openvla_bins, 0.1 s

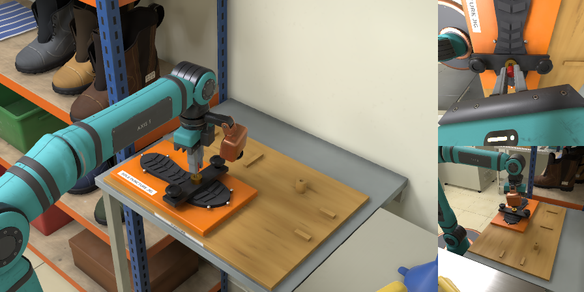R -55 46 1440, 1 81 58, 47 -52 71, 14. Camera 981, -1 -81 -58

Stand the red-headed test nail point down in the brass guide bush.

128 128 128 128 128 128 65
